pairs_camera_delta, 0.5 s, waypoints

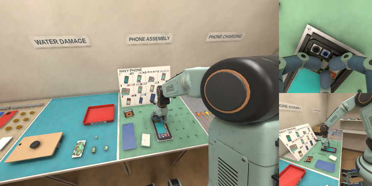R 135 188 658, 0 77 63, 99 -9 11, 14, tips 0 -16 132, 13 7 132, -12 7 132. Base. Camera 576, 0 -77 -64

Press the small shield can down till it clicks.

position x=+0 y=-6 z=-5 grip=+3 thumb thumb_x=+0 thumb_y=+0 thumb_z=+0 index index_x=+2 index_y=+1 index_z=+0 middle middle_x=-2 middle_y=+1 middle_z=+0 | base forward=+0 left=+0 turn_left=+0.0
